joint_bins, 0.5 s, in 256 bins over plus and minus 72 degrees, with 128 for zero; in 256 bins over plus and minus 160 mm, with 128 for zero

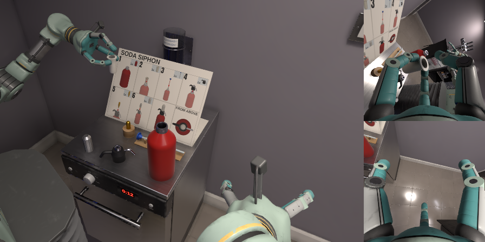R joints 24 75 18 124 -130 105 -94, 450 -425 307, 75 17 -64, 12 -99 -12, 142, tips 0 -82 147, 71 41 147, -71 41 147. L joints 56 49 -17 84 -90 94 -73, 566 262 323, 31 -92 -24, 9 -22 97, 34, tips 0 33 147, 19 -10 147, -18 -10 147. Torso joints 226. Base. Camera 141 -499 725, 57 54 -62, 72 -69 6

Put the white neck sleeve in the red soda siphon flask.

128 128 128 128 128 128 128 255 128 128 128 128 128 128 128 128 128 132 105 118 136 125 123 135 34 128 128 128 128 128 128 128 128 128 127 128 128 128
